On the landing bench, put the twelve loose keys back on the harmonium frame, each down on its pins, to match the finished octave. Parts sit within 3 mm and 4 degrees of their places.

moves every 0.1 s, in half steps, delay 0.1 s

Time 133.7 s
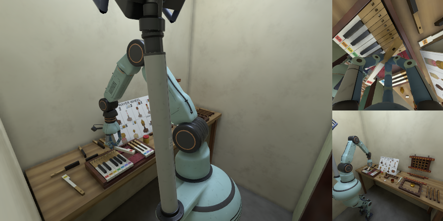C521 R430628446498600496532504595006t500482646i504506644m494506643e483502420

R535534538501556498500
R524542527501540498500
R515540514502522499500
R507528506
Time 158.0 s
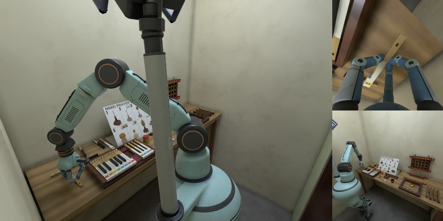C521 R397641395499600500436499423007t500484646i505507643m495507643e458519398

R533462554498568499500
R536470559498576501500
R538478560498576501500
R541482558498578499500
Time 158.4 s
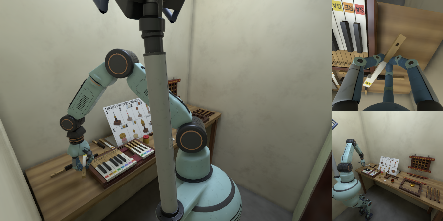C521 R404634407498600498406497465007t500484646i505507643m495507643e466511404

R541484556498578499500
R541486556498578499500
R541488558498576499500
R541488556498578499500
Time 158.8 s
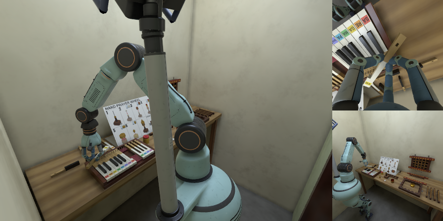C521 R413630419496600497403497523007t500484646i505507643m495507643e473506409

R543490555498578499500
R543492555498576499500
R543494555498578501500
R544494553498576501500
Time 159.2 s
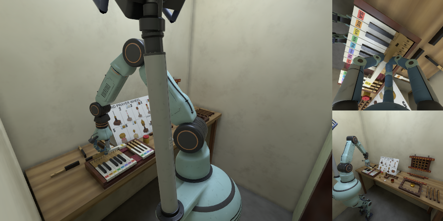C521 R422628432494600497432498573007t500484646i505507643m495507643e480502414

R546496553498578499500
R546498553498578499500
R546500553498578501500
R548502554498578501500t500525485
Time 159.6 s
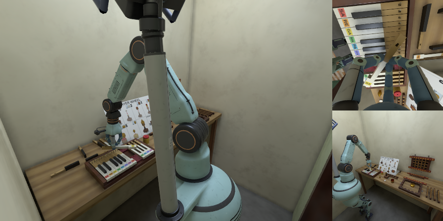C521 R432628444492600498485501599007t500484646i505507643m495507643e486499418

R548506552498578501500
R549512550498578501500
R546518547498574501500
R539532541498560499500
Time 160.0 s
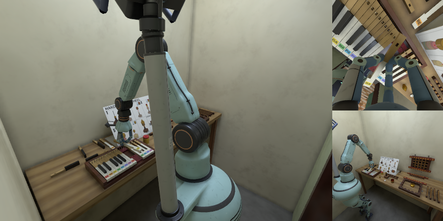C521 R442629454489599500536504593007t500484646i505507643m495507643e491498423

R529544530500544500500
R516540517502524501500
R507528506502508499500
R504516501
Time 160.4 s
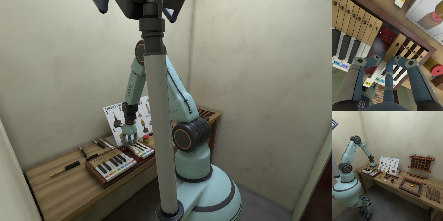C521 R448638462489599503566505575007t500484646i505507643m495507643e490502428

hold
hold
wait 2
R498502499498498499500
R498506499496498499500
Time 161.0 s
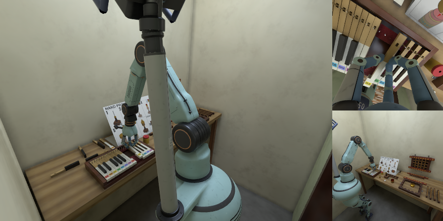C521 R448639462490599504567504575007t500484646i505507643m495507643e489503429

R499508502496500499500
R499510502
R500510500
R501510498
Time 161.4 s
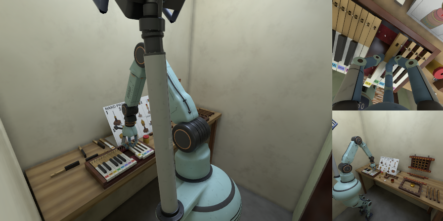C521 R448641462491600501566505575007t500484646i505507643m495507643e487504431

R500512500
R498512499
R498508499
R500506500
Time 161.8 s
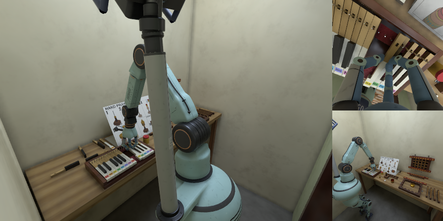C521 R448643462491600501566505575007t500484646i505507643m495507643e486506432

hold
hold
hold
Rt500492499i478483480
Rt500492497
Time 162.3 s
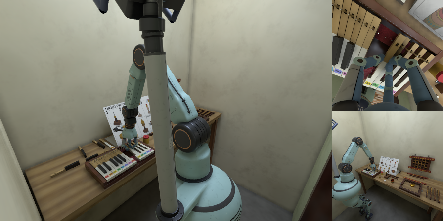C521 R448644462491600501566505575007t500484646i505507643m495507643e486506432

Rt500492497
Rt500491497
Rt500489499
Rt500494502
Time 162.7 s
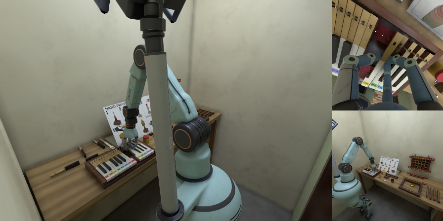C521 R449644463491600502566505575010t500472643i505502642m495502642e486506433

Rt500501503
Rt500504503
Rt500504502
hold
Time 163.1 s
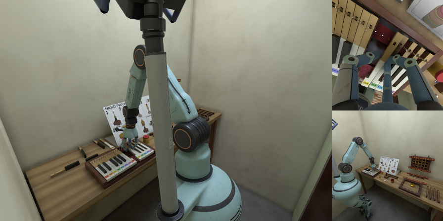C521 R449644463491600502566505575011t500470646i505502642m495502642e486506433

hold
hold
R494496490t500501500i494497494m505498495
R494492492t500496500i525514505m476514505
R494488492m475513505
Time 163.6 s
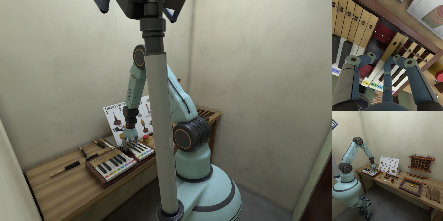C521 R449644463491600502566505575011t500472647i505503642m495503642e486506432

R497486495t500496500i523511504m478511505
R500484500
R501484502i503502500m497502500
R500486500
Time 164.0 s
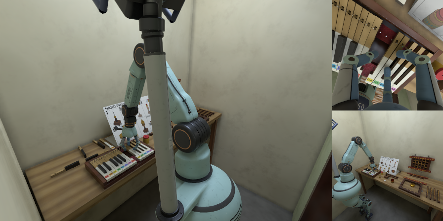C521 R448641461491600501566505575049t500468647i529516646m471516647e487504431

R500490500
Ri499500500m501500500
hold
hold
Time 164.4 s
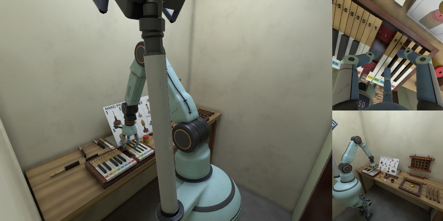C521 R448639462491600501566505575050t500467647i529516646m471516647e488503430

R494490498
R485480496499500502500
R461476492498498501500
R433480489496498501500
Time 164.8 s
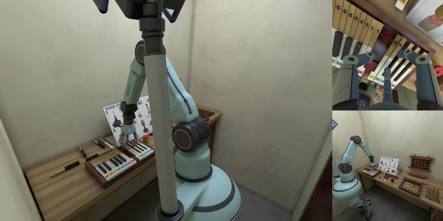C521 R446636461490599501566506575049t500467647i529516646m472516647e489502429

R402486489496496501500
R385492488496496499500
R379496489496498499500
R379500495496498499500
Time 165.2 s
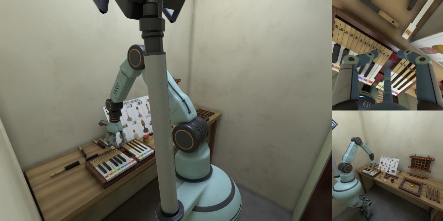C521 R424633458491600497564508576049t500467647i528516646m472516647e481506427

R383502504496496499500
R388504516499496498500
R404506537501496496500
R419510557503498497500
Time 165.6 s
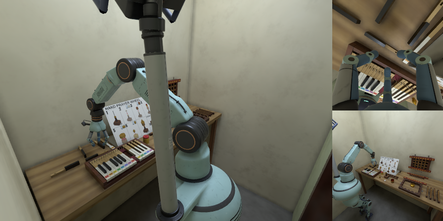C521 R399633460493600495562508578049t500467647i528516646m472516647e468520429

R447514583505498495500
R476520599505498495500
R496526592505500495500
R507530574505500495500
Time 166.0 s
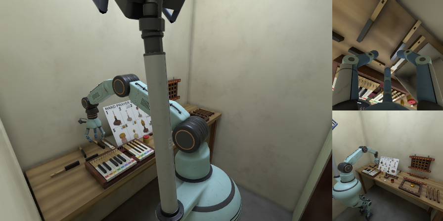C521 R390637478498600498561503579049t500467647i528516646m472516647e459539436

R507528543
R503526519
R501514504
R500504500502500501500
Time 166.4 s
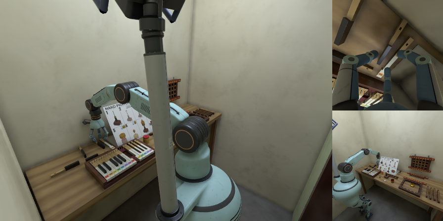C521 R391643486500600499561501579049t500467647i528516646m472516647e458549442

hold
hold
hold
R496512501500502500500t500505500i496498500m504498500
R493526502
